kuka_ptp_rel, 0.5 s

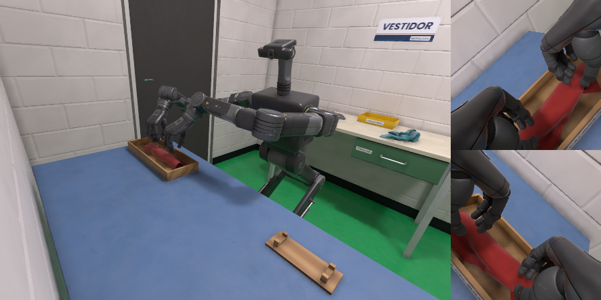R joints 66 61 -35 103 75 -79 14, 549 -312 879, -3 10 -99, 95 32 0, 14, tips 15 30 125, 21 59 126, 4 60 126, -12 60 122, -28 61 109. L joints 106 -6 -87 77 61 -75 73, 541 -191 885, -2 -10 -99, -96 26 0, 16, tips 15 -27 124, 21 -57 126, 4 -60 126, -12 -57 122, -28 -90 109. Torso joints 163. Base. Camera 980 582 1266, -63 -66 -41, -74 67 7

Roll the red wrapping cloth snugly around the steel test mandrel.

R: PTP_REL {A1 -2.82, A2 0.32, A3 -0.32, A4 0.17, A5 -1.04, A6 2.75, A7 -0.38}
R: GRIP(0.0)
R: SET_thumb({thumb_x 0.5, thumb_y 7.5, thumb_z 0.1})
R: SET_index({index_x 0.0, index_y -5.5, index_z 0.2})
R: SET_middle({middle_x 0.0, middle_y -7.2, middle_z 0.2})
R: SET_ring({ring_x 0.0, ring_y -7.3, ring_z 0.1})
R: SET_little({little_x -0.2, little_y -5.8, little_z 0.1})
L: PTP_REL {A1 -1.81, A2 -0.24, A3 -2.01, A4 -0.24, A5 -1.38, A6 1.77, A7 0.93}
L: GRIP(0.5)
L: SET_thumb({thumb_x 0.2, thumb_y -6.0, thumb_z 0.1})
L: SET_index({index_x 0.0, index_y 3.6, index_z -0.4})
L: SET_middle({middle_x 0.0, middle_y 7.2, middle_z -0.5})
L: SET_ring({ring_x 0.0, ring_y 4.6, ring_z 0.1})
